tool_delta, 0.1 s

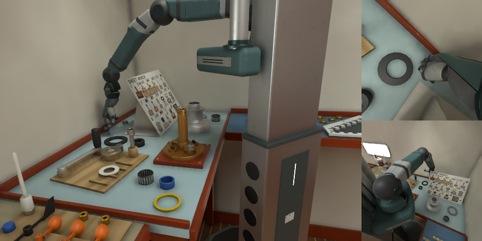R -305 357 1087, 52 84 -17, -80 54 26, 0, tips 33 78 95, 29 110 121, 5 40 64. Base. Camera 408, -1 30 95, 100 4 0

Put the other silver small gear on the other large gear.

R493492483500501501500t500500500i500501500m500500500 B500500500
